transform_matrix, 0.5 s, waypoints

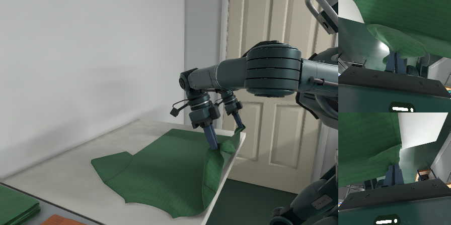R 384 -210 885, -44 0 -90, 1 -100 0, 4. L 384 277 961, -36 0 -93, 1 -100 0, 4. Base. Camera 216 914 1226, 44 -87 -24, -89 -45 -1
right matrix: 0.897 0.005 -0.442 0.384 0.003 -1.000 -0.005 -0.210 -0.442 0.003 -0.897 0.885; gripper: 0.004
left matrix: 0.931 0.010 -0.364 0.384 0.009 -1.000 -0.004 0.277 -0.364 0.000 -0.932 0.961; gripper: 0.004
base: 0.000 0.000 0.000

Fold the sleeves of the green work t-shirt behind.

right matrix: 0.835 0.004 -0.550 0.418 0.002 -1.000 -0.005 -0.210 -0.550 0.003 -0.835 0.875; gripper: 0.000
left matrix: 0.910 0.011 -0.415 0.454 0.012 -1.000 0.002 0.278 -0.415 -0.006 -0.910 0.940; gripper: 0.006
